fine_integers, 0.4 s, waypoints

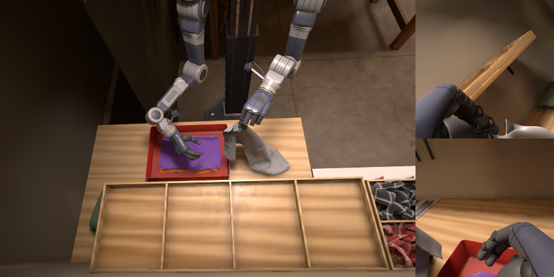R 493 -225 161, -6 75 -66, 100 9 0, 34, tips 15 22 124, 23 71 125, 6 71 125, -10 40 66, -21 39 60. L 494 -44 370, 45 -31 -84, -68 48 -55, 0, tips 14 -44 124, 25 -51 126, 6 -45 123, -11 -43 56, -22 -42 51. Base. Camera 884 -131 1134, -41 -5 -91, 1 100 -6
49327,-22507,16103,-16305,-17845,-7375,3413,1484,2227,12418,2330,7136,12526,621,7144,12537,-982,4002,6580,-2141,3858,5978,49430,-4392,36959,-12784,24660,-7357,0,1449,-4420,12407,2505,-5055,12584,558,-4503,12301,-1052,-4304,5576,-2192,-4202,5093,0,0,0

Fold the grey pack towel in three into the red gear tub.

49298,-22895,15728,-16327,-17880,-7338,3427,1496,2205,12420,2328,7141,12524,619,7149,12533,-986,3994,6581,-2117,3860,5981,48938,-8559,36405,-12753,24663,-7396,0,2147,-8546,9763,1618,-2703,11381,399,-3005,11215,-1075,-4340,5553,-2141,-4175,5136,-6,-30,-4
